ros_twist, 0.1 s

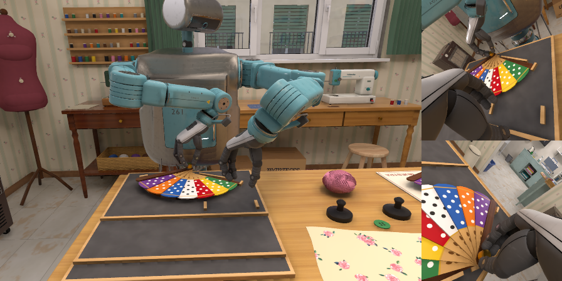R 311 2 57, 0 0 -100, 21 -98 0, 11, tips 15 34 124, 24 60 125, 7 61 125. L 539 141 105, 1 0 -100, 72 70 1, 42, tips 15 -18 124, 21 -75 125, 4 -75 125. Base. Camera 1112 49 385, -95 3 -30, 3 100 -1

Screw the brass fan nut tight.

right_twist: {linear: {x: 0.000, y: -0.004, z: -0.002}, angular: {x: 0.00, y: 0.00, z: -2.00}}
right_gripper: {position: 0.000}
right_thumb: {thumb_x: 0.000, thumb_y: 0.012, thumb_z: -0.008}
right_index: {index_x: 0.000, index_y: 0.000, index_z: 0.000}
right_middle: {middle_x: 0.000, middle_y: 0.000, middle_z: 0.000}
left_twist: {linear: {x: 0.000, y: 0.000, z: 0.000}, angular: {x: 0.00, y: 0.00, z: 0.00}}
left_gripper: {position: 0.042}
left_thumb: {thumb_x: 0.000, thumb_y: 0.000, thumb_z: 0.000}
left_index: {index_x: 0.000, index_y: 0.000, index_z: 0.000}
left_middle: {middle_x: 0.000, middle_y: 0.000, middle_z: 0.000}
cmd_vel: {linear: {x: 0.000, y: 0.000}, angular: {z: 0.00}}
